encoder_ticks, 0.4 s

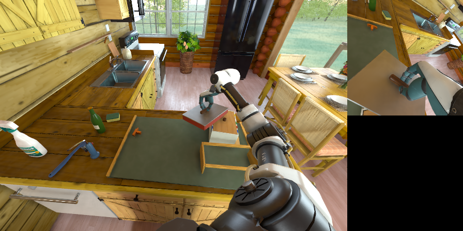R joints 26 61 80 66 -84 -15, 457 -578 1037, -15 1 -99, 98 14 -15, 12, tips 16 33 124, 24 60 125, 6 59 125, -10 42 56, -22 41 51. Torso joints 406. Base. Head -36 40. Camera 65 -58 1518, 61 -45 -65, -59 -81 0
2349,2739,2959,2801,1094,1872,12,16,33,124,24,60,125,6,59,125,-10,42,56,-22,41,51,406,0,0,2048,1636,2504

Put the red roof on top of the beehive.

2305,2866,2848,3065,1110,1556,0,17,49,118,22,51,122,6,51,121,-11,42,57,-21,41,52,406,0,0,2048,1638,2504
